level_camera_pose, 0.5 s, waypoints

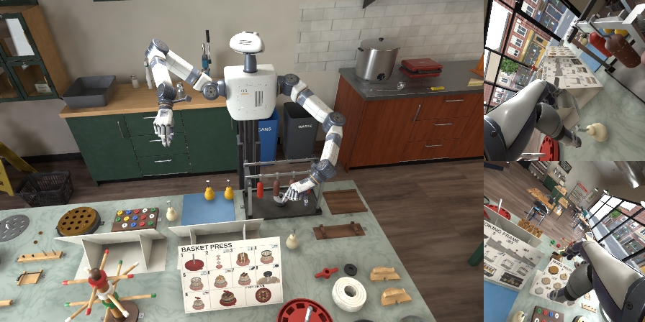R -347 741 1100, 0 97 -26, 0 -26 -97, 78, tips 15 0 125, 24 93 126, 7 93 126, -10 40 66, -21 39 60. L 226 1038 982, -19 92 -33, 98 22 4, 71, tips 15 12 123, 15 -105 124, 6 -44 75, -10 -40 67, -21 -39 60. Base. Camera 1274, -2 62 78, 100 3 0
R413685525500597474500474403078t500500500i500500500m500500500r500500500l500500500 L557760496481592467598522504071t500500500i500500500m500500500r500500500l500500500 B500500500

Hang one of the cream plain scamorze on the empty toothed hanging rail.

L548767489499598479594508533072i501500500
